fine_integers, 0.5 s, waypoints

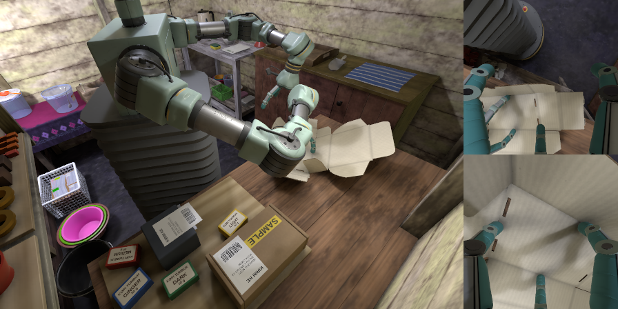R 501 -133 838, 2 1 -100, 54 84 2, 133, tips 0 -75 147, 64 37 147, -65 38 147. L 495 74 936, -26 1 -97, 15 99 -3, 142, tips 0 90 141, 74 -43 143, -73 -42 144. Base. Camera 203 -729 1435, 6 73 -68, 99 -15 -6
50098,-13265,83827,8816,30029,278,13331,0,-7454,14708,6390,3721,14702,-6547,3756,14727,49547,7357,93556,-2152,-28735,118,14210,0,9042,14079,7416,-4299,14288,-7316,-4241,14388,0,0,0

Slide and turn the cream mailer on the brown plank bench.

48570,-20212,83329,2993,31195,64,14210,0,-7339,14783,6188,3343,14826,-7365,4153,14425,50638,5651,93226,-694,-28261,-125,14210,0,9266,14007,8037,-4567,14038,-7979,-4634,14012,1,-11,2
